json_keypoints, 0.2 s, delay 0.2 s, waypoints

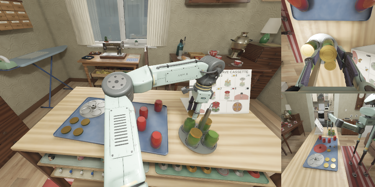R 680 -234 154, 0 0 -100, 100 -9 0, 52. Base. Camera 244 6 559, 82 6 -57, 7 -100 0
{"arm": {"points": [680.2, -234.0, 274.1, 644.7, -230.6, 154.1, 715.9, -237.3, 154.2]}, "base": [0.0, 0.0, 0.000]}

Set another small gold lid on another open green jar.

{"arm": {"points": [679.9, -233.9, 250.0, 648.5, -230.7, 130.1, 710.7, -236.6, 129.9]}, "base": [-0.5, -0.3, 0.000]}
